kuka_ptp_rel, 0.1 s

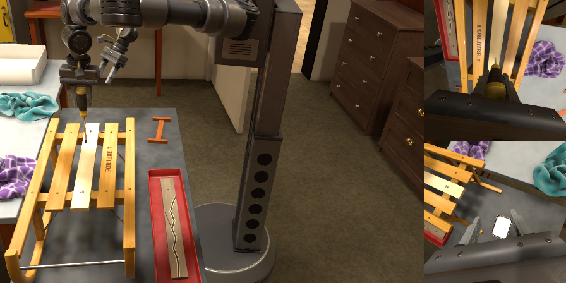R joints 82 26 -109 104 -36 -27 -70, 561 -61 1026, 40 41 -82, 72 -70 0, 62. L joints 105 40 -117 99 -72 9 61, 536 324 1115, 0 1 -100, 100 6 0, 29. Torso joints 915. Base. Camera 177 1481 1744, -4 -84 -54, -100 0 8

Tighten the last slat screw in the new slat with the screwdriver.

R: PTP_REL {A1 0.09, A2 -0.01, A3 0.03, A4 0.04, A5 -0.10, A6 0.04, A7 0.10}
L: PTP_REL {A1 -0.60, A2 -2.49, A3 1.11, A4 -0.86, A5 -0.50, A6 0.24, A7 12.76}
L: GRIP(0.2)
